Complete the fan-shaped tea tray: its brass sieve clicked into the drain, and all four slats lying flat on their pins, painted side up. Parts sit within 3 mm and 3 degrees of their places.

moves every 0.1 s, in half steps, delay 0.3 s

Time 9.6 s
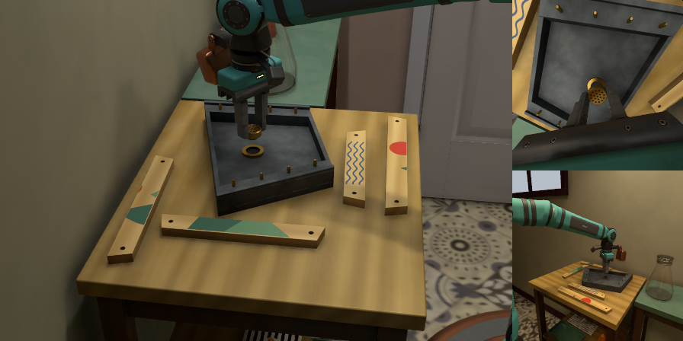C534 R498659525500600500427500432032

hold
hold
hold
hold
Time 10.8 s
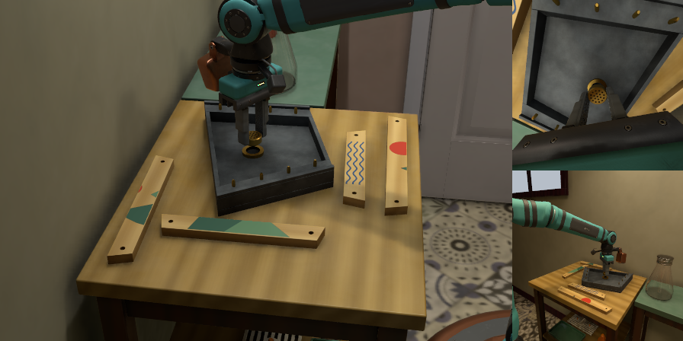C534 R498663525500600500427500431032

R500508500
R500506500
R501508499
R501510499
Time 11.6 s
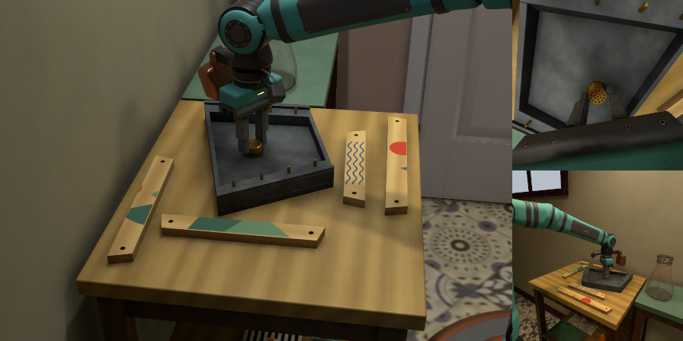C534 R498667525500600500427500431032

R501518499
R501522499
R501524499
hold
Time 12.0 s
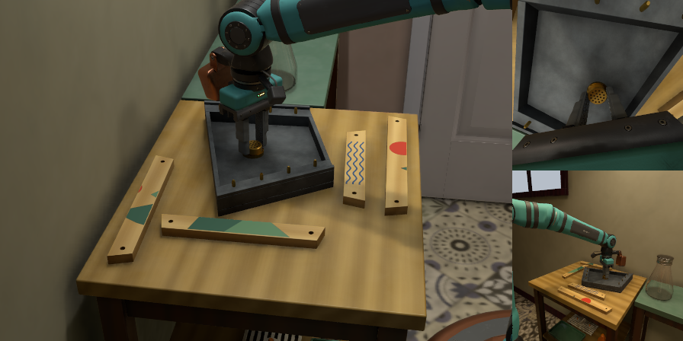C534 R498667525500600500427500431032

hold
R501514499
R501506499
R501500499
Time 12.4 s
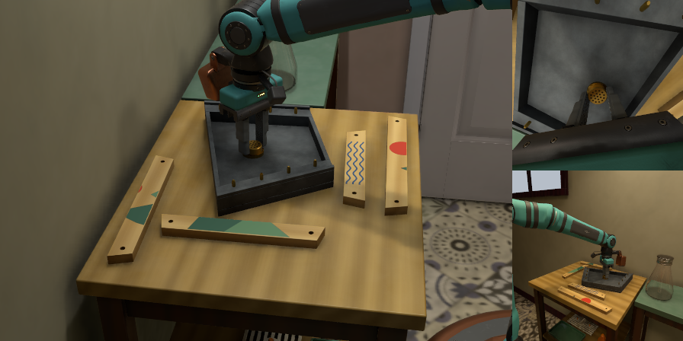C534 R498667525500600500427500431032

R501496499
R501494499
hold
hold
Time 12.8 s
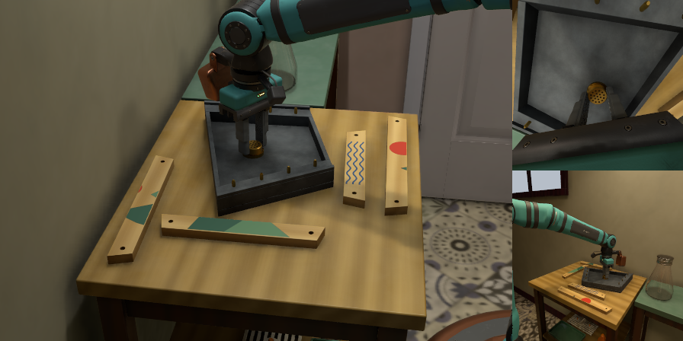C534 R498667525500600500427500431032

R501496499500500500511
R501494499
R501482499
R501468499
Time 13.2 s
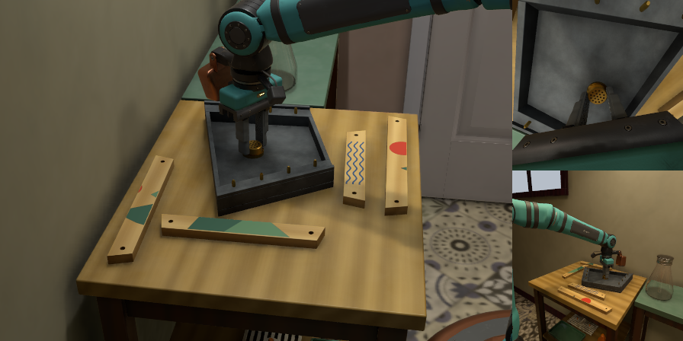C534 R498667525500600500427500431032

R501442496500498500500
R501426487500496500512
R501430467500490500500
R497448442500482500500
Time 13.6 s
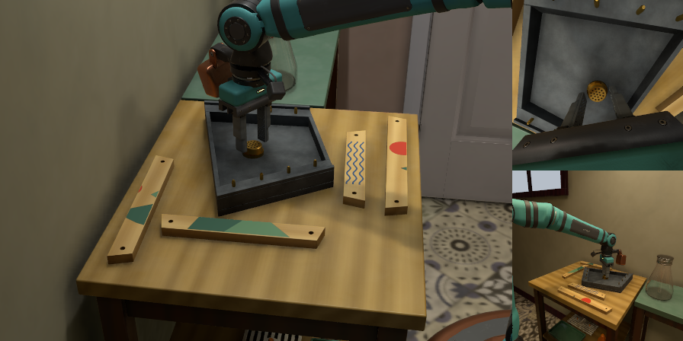C534 R498664525500600500427500431043

R494470410500470500500
R491486384500462500500
R491494366500456500500
R490498358500454500500
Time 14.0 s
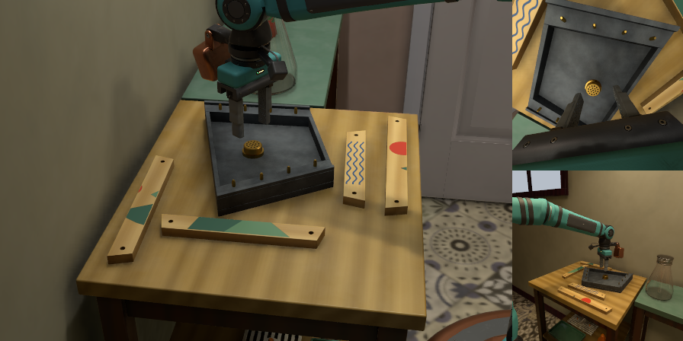C534 R498654518500600500434500425055

R489498354498454501500
R490498355498454501500
R492498361498454501500
R492502371497458499500
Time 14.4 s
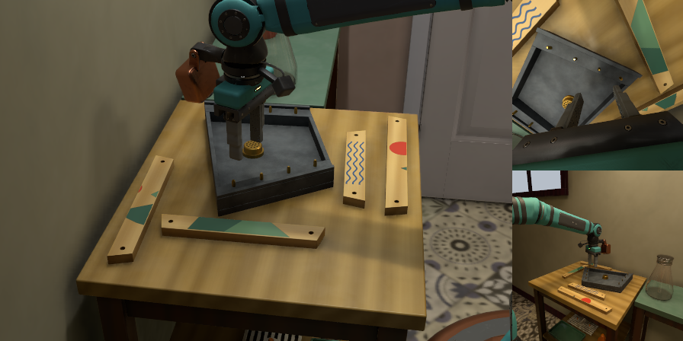C534 R496653498500600501452501412055

R492514395497466499500
R494528423498476501500
R497544453498486500500
R502552477498492500500
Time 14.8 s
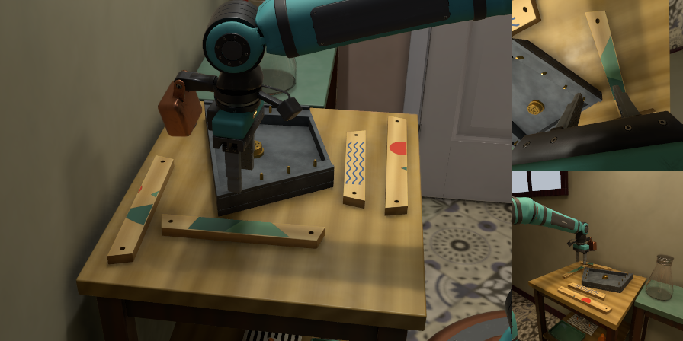C534 R494653476500600501475501403055

R503548491
R504536497
R502518500
hold
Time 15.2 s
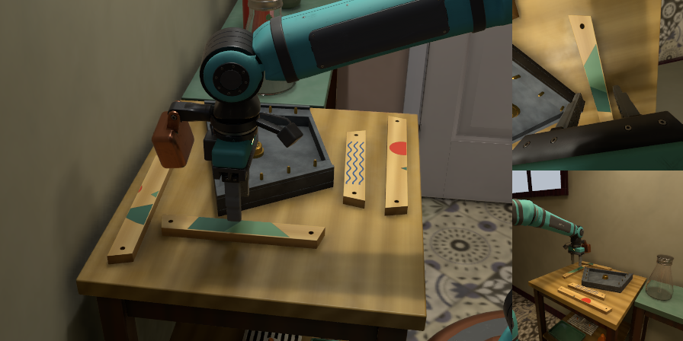C534 R493660468500600500484500401055

hold
hold
R502504500
R502510500
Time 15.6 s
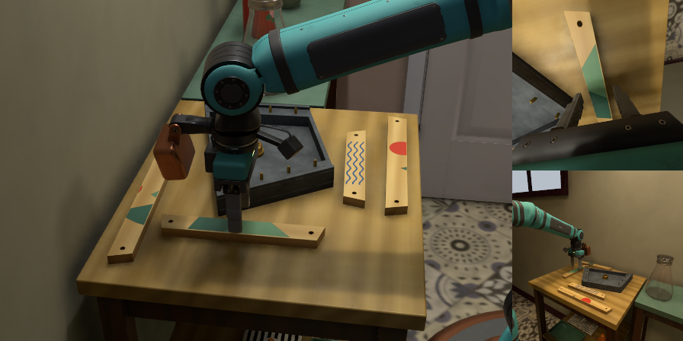C534 R493664468500600500484500401055

R502522500
R502530500
R502530502
R502524502
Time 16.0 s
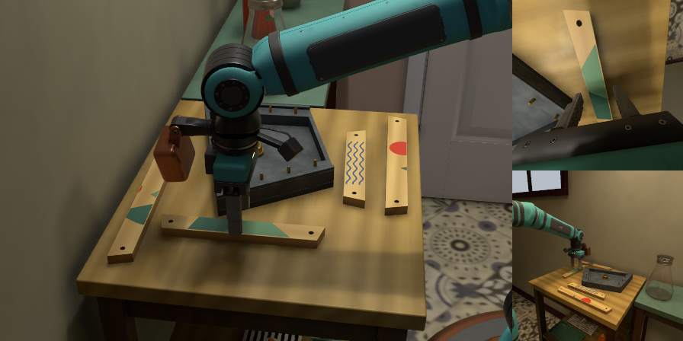C534 R493665468500600500484500401055

hold
R502504500
hold
hold
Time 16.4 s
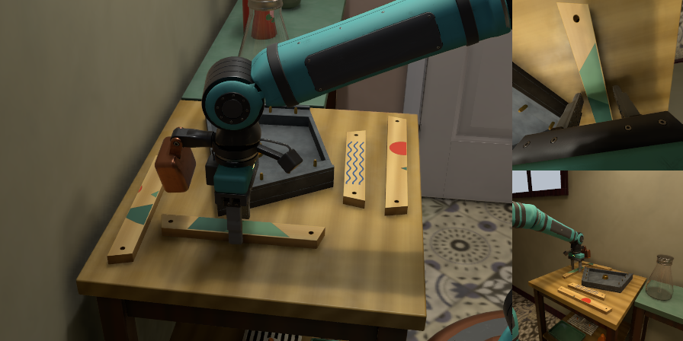C534 R493670468500600500484500401055

R502498500500500500460
R502498500500500500460
R502498500500500500460
R502498500500500500490
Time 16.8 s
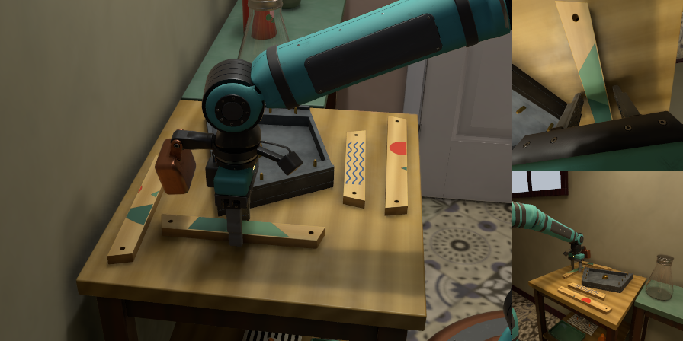C534 R493670468500600500484500401055

R502490502500500500490
R502478502500500500490
R502454502
R502426500
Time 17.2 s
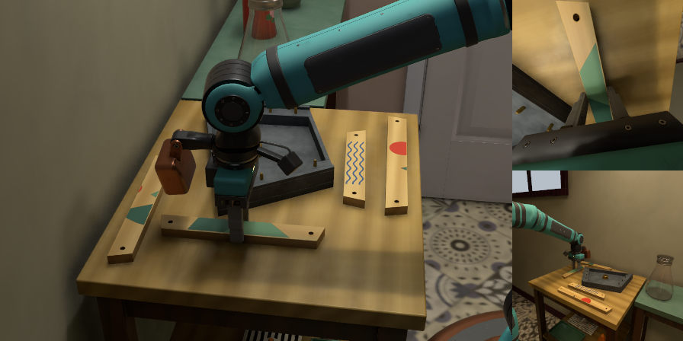C534 R493671468500600500484500401035

R505406505500496502500
R506400513500488502500
R510414527500476500500
R514440540500464500500
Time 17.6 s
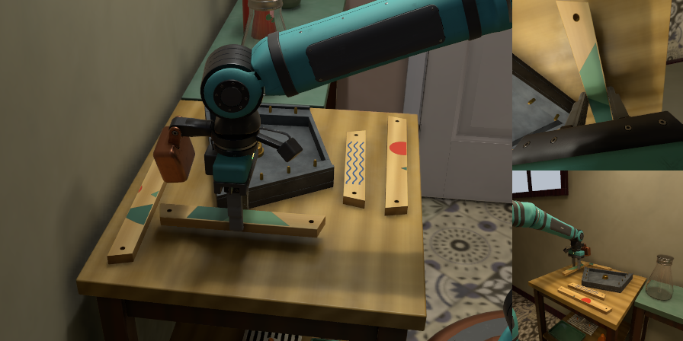C534 R493663468500600500484500401035

R515466551500456500500
R517484555500452500500
R519492554500450500500
R519496556500450500500
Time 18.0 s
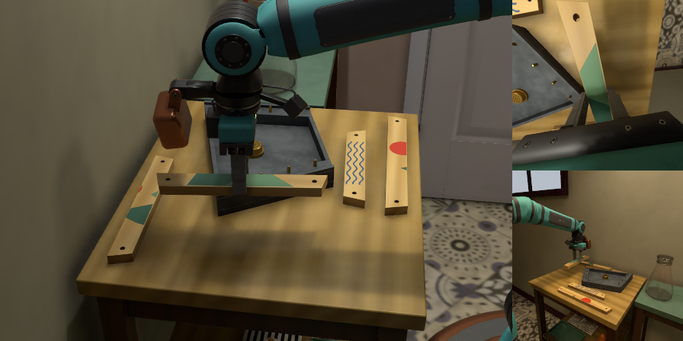C534 R495650472500600500498500400035

R519498556502450500500
R518498556502450500500
R516498555502450501500
R517498554500450500500
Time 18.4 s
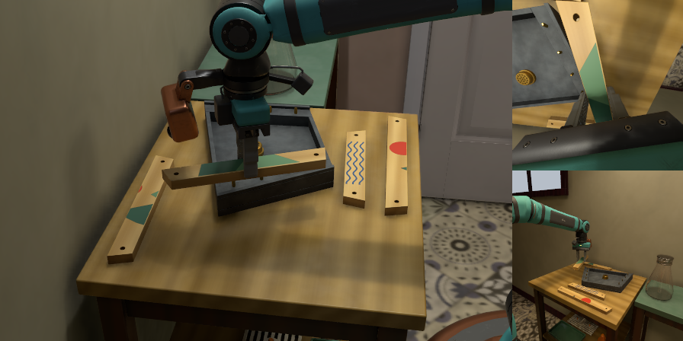C534 R497649481500600499526499404035

R518498555500452500500
R519498555501452498500
R518498555501450498500
R517498556501450498500
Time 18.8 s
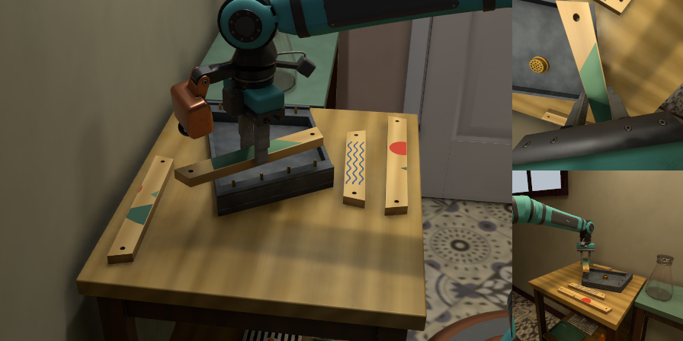C534 R500649490500600500553500415035

R517498556500450500500
R517496556500450500500
R518496556500450500500
R517496554500450500500
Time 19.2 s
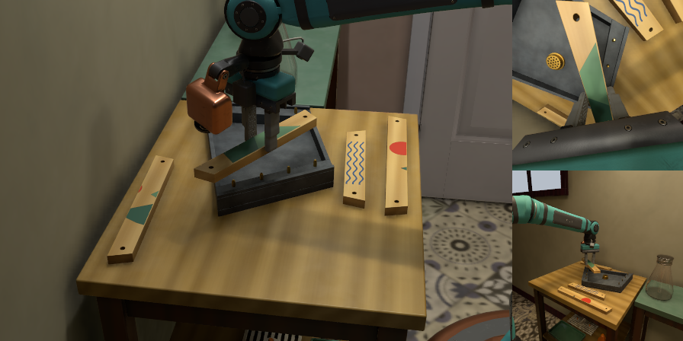C534 R502649500500600500574500433035

R517498555501450502500
R519498553501450502500
R519498555502450499500
R519498555502452499500
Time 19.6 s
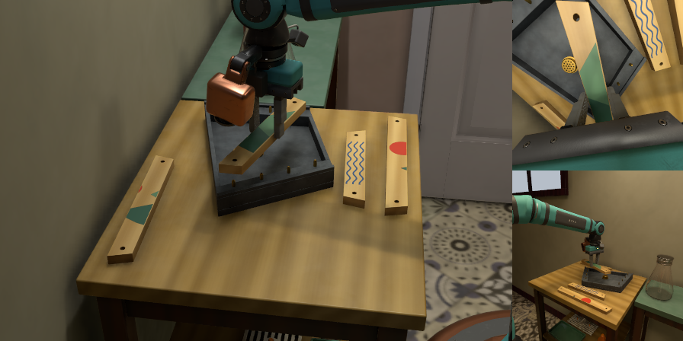C534 R505649509500600499590500457035

R517500555502452499500
R517502554500452500500
R516512548500456500500
R514526539500464500500
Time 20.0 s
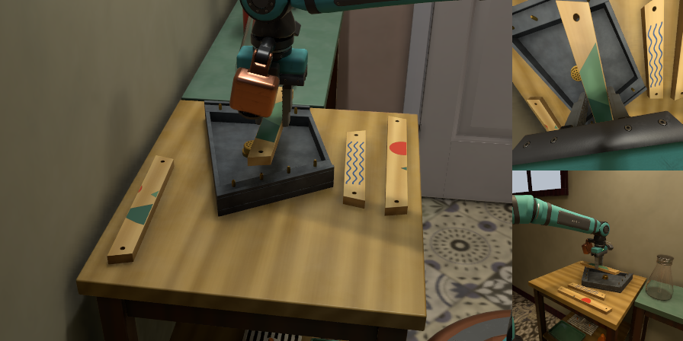C534 R508649518500600500599500484035

R510532526502476500500
R505530514
R502520504
R502510500500498500500
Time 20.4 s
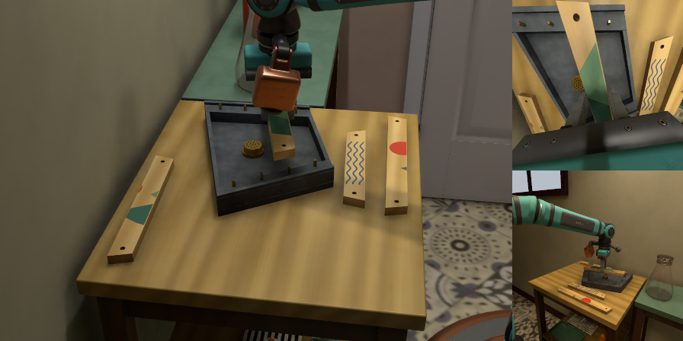C534 R510652526500600499600500508035

R502504498
hold
hold
hold
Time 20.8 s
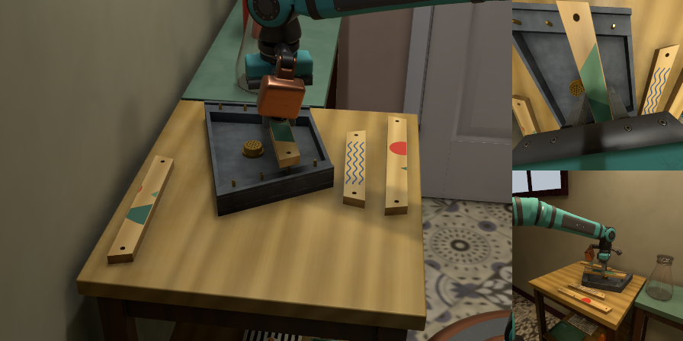C534 R510656527500600500599500512035

hold
R502502500
R502506498
R502510498
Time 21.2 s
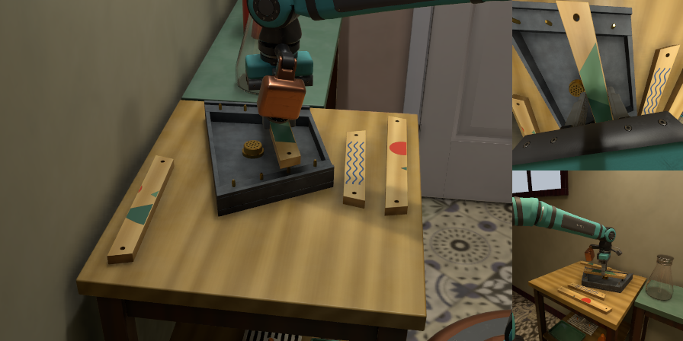C534 R510656527500600500599500512035

R502510498
R502510500
R502510500
R500510500
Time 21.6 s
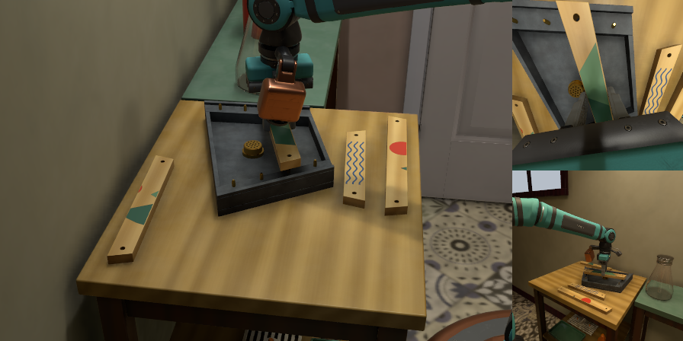C534 R510658527500600500599500512035

R500510498
R500512498
R502510498
hold
